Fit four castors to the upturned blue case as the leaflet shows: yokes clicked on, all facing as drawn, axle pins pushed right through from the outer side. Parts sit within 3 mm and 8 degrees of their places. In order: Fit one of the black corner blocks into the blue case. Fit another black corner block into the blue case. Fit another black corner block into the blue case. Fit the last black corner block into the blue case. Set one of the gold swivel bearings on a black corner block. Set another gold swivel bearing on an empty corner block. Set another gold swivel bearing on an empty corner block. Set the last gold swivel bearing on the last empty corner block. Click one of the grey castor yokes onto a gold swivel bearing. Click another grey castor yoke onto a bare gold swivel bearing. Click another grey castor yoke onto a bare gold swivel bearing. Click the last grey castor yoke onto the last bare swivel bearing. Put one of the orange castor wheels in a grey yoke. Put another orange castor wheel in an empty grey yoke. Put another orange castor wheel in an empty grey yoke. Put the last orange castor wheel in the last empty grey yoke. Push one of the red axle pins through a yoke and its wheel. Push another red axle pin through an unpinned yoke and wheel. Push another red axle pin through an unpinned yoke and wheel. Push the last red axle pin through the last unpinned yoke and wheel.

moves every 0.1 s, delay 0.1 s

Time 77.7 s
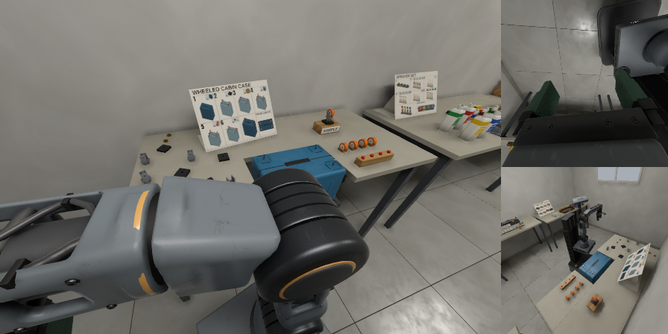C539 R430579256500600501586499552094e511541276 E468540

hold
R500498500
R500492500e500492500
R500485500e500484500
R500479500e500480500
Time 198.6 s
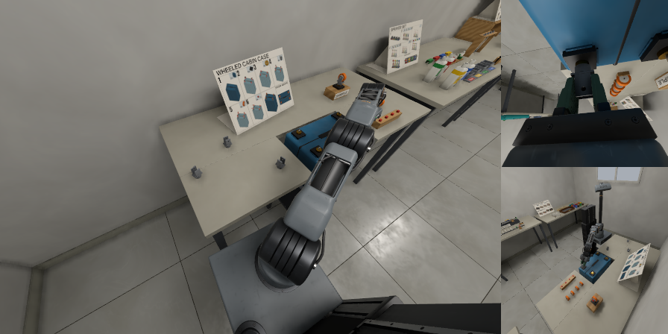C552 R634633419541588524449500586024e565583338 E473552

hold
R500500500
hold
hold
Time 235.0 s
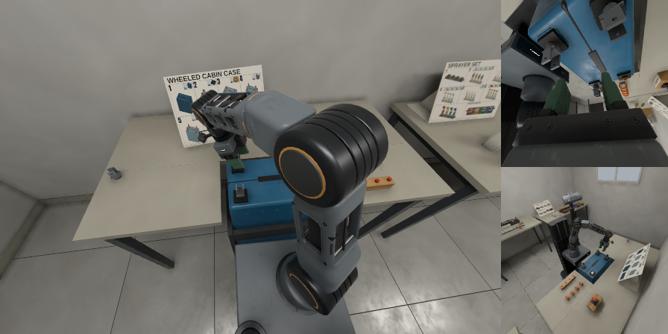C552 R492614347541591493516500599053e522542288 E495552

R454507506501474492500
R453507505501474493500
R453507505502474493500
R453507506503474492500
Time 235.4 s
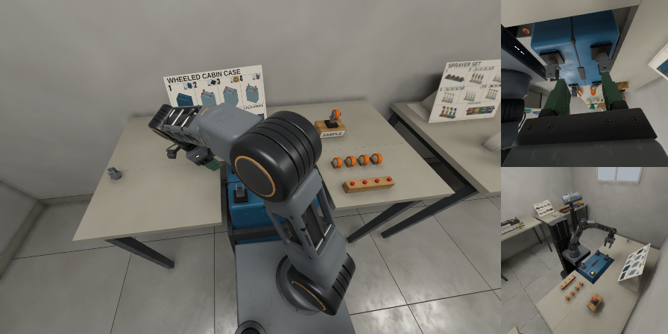C552 R471617350551585512477500597053e507548293 E495552

R452507507504474493500
R452507507505474494500
R452507507506474494500
R451507506506474494500
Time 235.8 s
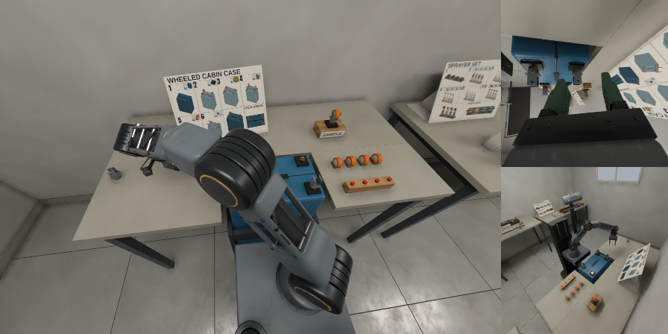C552 R450620352551578537441500581053e494557293 E495552

R450506507507474495500
R450506507508474496500
R450506507508474496500
R449506506508474497500
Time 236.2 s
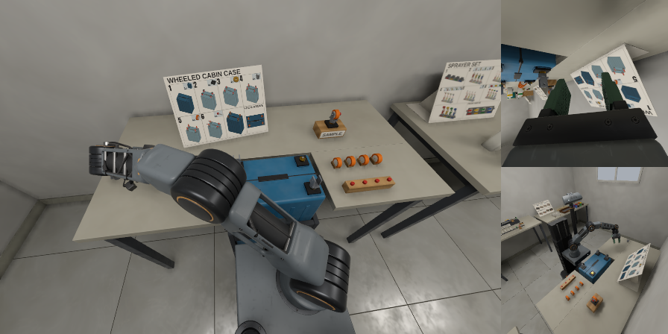C552 R427622355538569562415500552053e483566291 E495552

R449506506508474498500
R449506506509474499500
R449506506509473500500
R448505505509473501500
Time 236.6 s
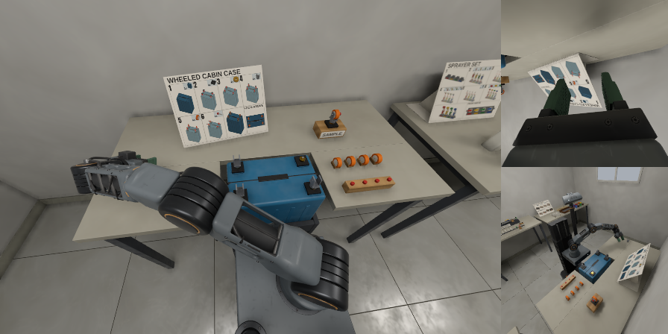C552 R405625357513559580401501516053e475576289 E495552

R448505504509474502500
R447506504509474502500
R448506504508474503500
R453505503507476504500
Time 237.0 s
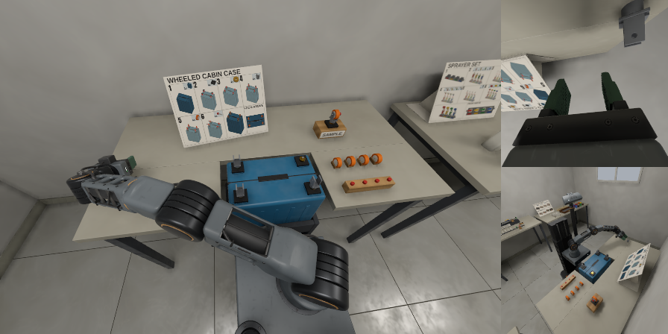C552 R381628359480548586403501477053e470586290 E495552

R460503503506479504500
R471502503504485503500
R483501503503491502500
R492499502502495502500
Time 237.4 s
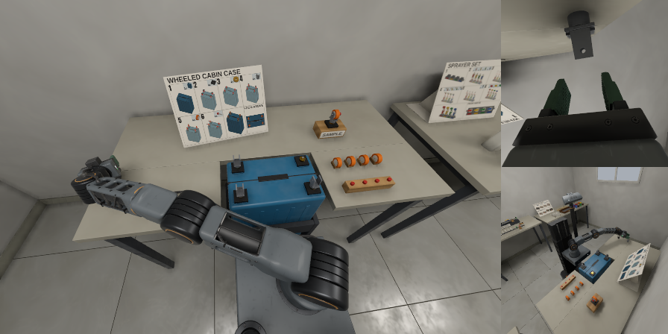C552 R364630359453539579414500449053e466600292 E495552

R498499502
hold
hold
hold
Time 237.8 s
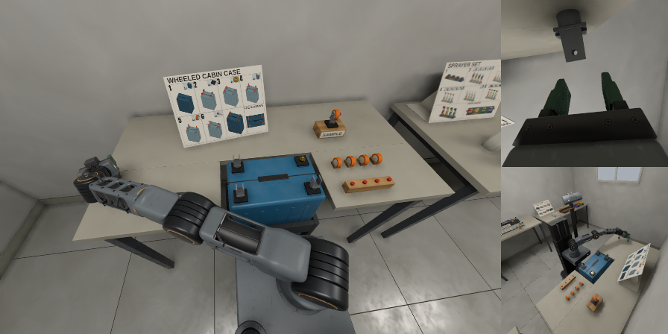C552 R362630360449537578416500445053e466602292 E495552

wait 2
R502505499500502500500
R504512498500505500500
R503521498
R502526499500502500460
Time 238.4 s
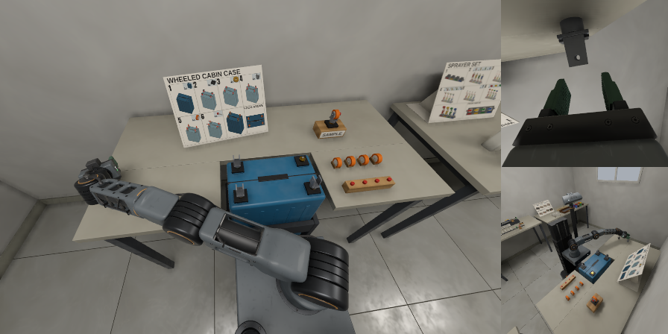C552 R363632360452537579414500448053e466603292 E495552

R501524499499501500460
R500517499499500500460
R500508500
R500503500500500500460
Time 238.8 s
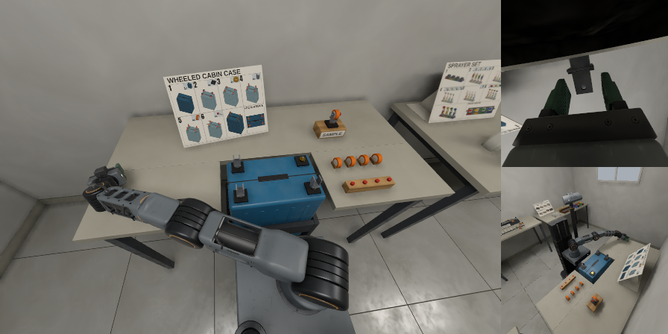C552 R363643359453538580414500450043e465609292 E495552

R500500500501500500461
hold
hold
hold
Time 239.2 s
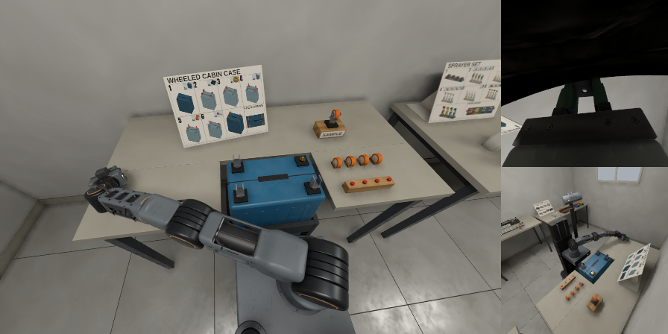C552 R363643359453537580414500450024e465609292 E495552

hold
hold
R500494500
R501486500
R502472500
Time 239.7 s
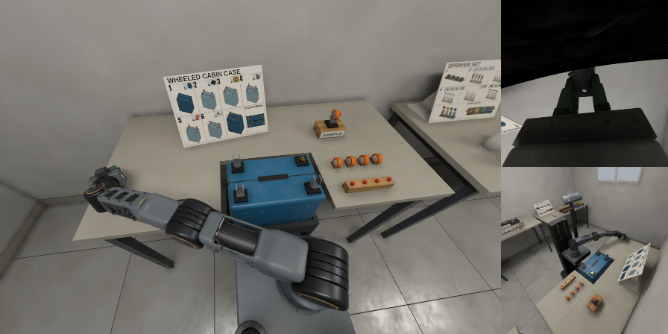C552 R363641359453537580414500450024e465609292 E495552

R504463500
R507458501499502500500
R512456501499504500500
R521458502500507499500
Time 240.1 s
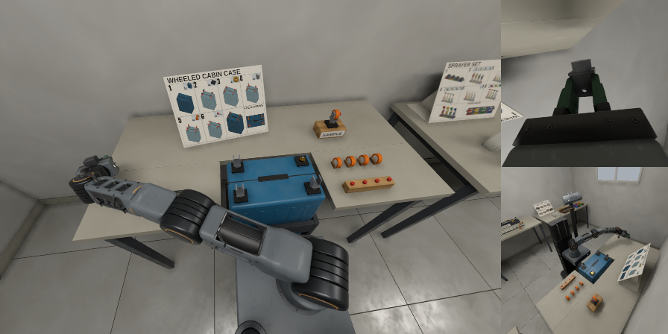C552 R365625359455538581413499451024e467597291 E495552

R531462503500509499500
R541475504500513500500
R550487505500516500500
R555495506500518500500
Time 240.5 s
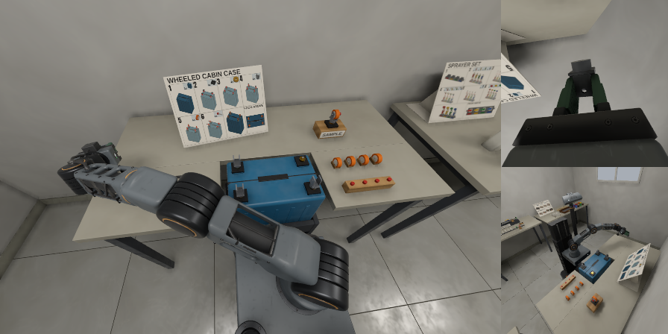C552 R380611360468538587406500466024e473579289 E495552

R557498506500519499500
R558500506500519499500
R558501505500519500500
R557501505500519500500
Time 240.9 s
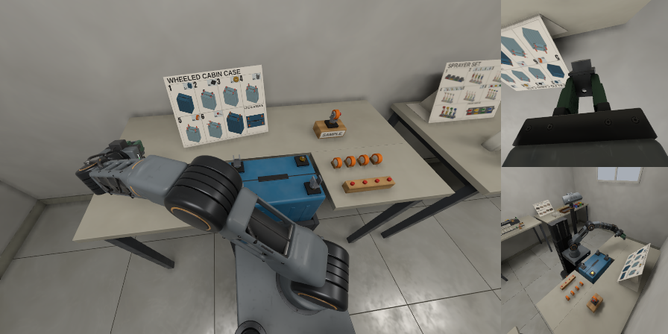C552 R406610363492537592400500492024e483565288 E495552

R557501505499519499500
R558501505499519499500
R557500504500519500500
R557500504500519500500
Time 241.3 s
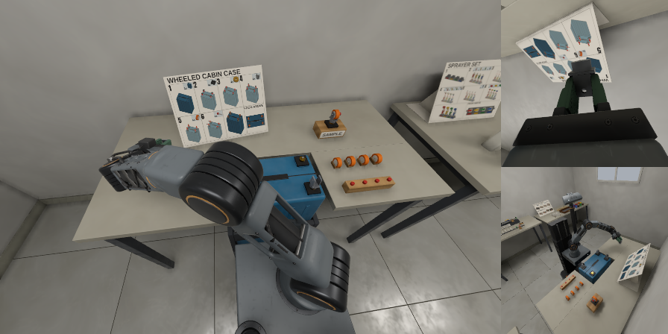C552 R434610364521538590403500522024e493555288 E495552

R557501504500519499500
R557500504500519499500
R557501503500519500500
R557500503500519500500
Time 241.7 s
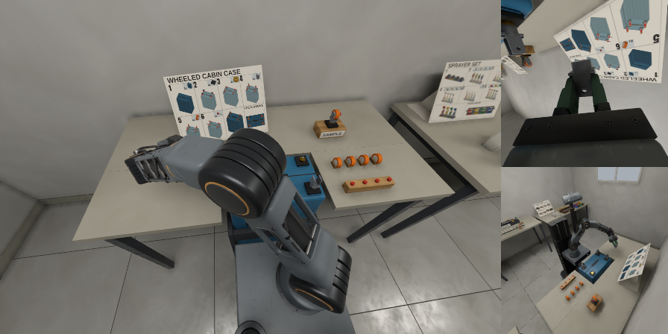C552 R456610366542538583411500545024e498551288 E495552

R556500503500519500500
R556500502500518500500
R557501502500518499500
R556501502500519499500
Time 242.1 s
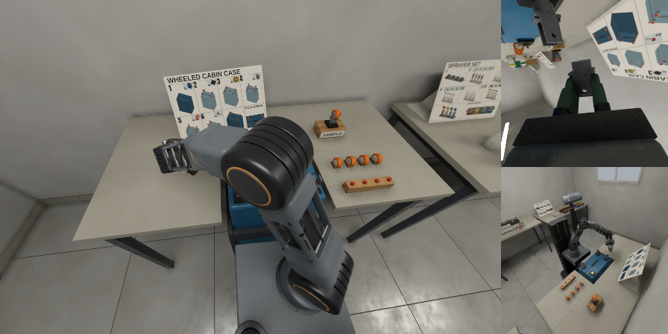C552 R480610366562538569426500567024e506547290 E495552

R555500502500519500500
R556500502500519500500
R556500502500518500500
R555501502500518500500
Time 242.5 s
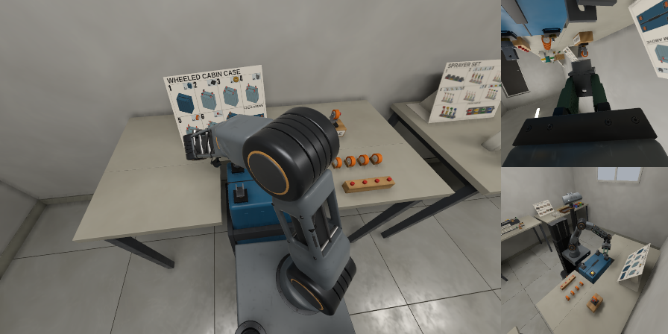C552 R505610367579538549448500585024e513545292 E495552

R555502502500519500500
R554505502500518499500
R552508501500517499500
R546514501500516500500
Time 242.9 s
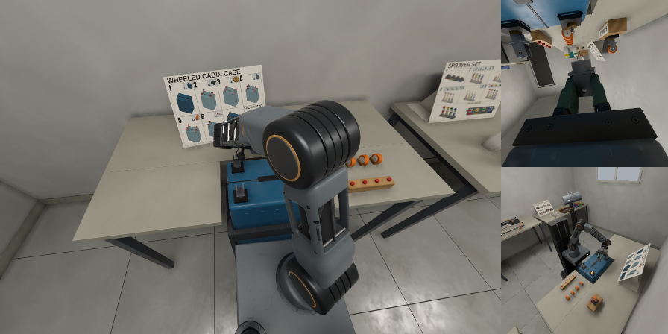C552 R529612367589537526472500596024e520544295 E495552

R537519501500513500500
R521519501500507500500
R509515500500503500500
R502508500
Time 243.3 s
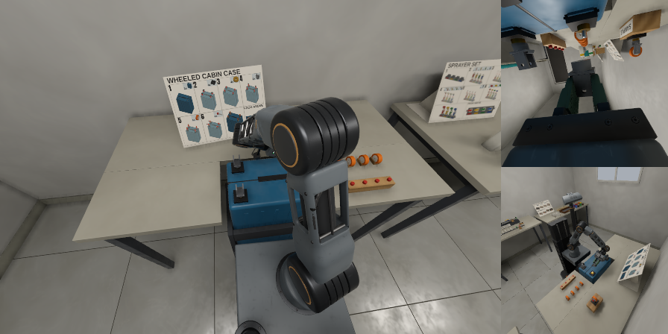C552 R542619367592538512488500599024e523546302 E495552

hold
R500500501
hold
hold
hold
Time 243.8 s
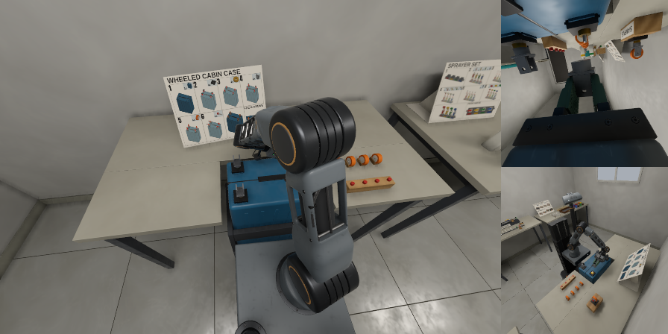C552 R542620368592538511488500599024e523547303 E495552

R505500501500501500500
R511500502500502500500
R519500503500503500500
R525500505500504500500
